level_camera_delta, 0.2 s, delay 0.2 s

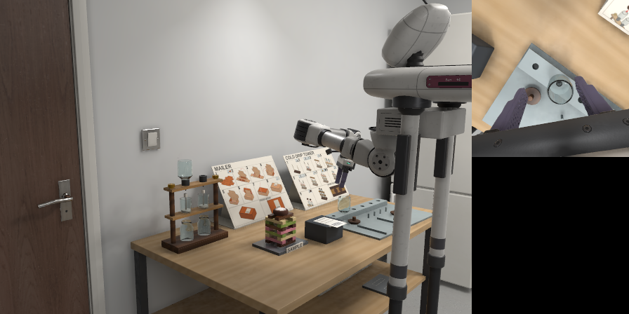R 477 461 1956, -22 98 0, 0 0 100, 72. Base. Camera 1419, 0 17 99, 100 1 0

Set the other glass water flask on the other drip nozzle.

R526535512500501499500
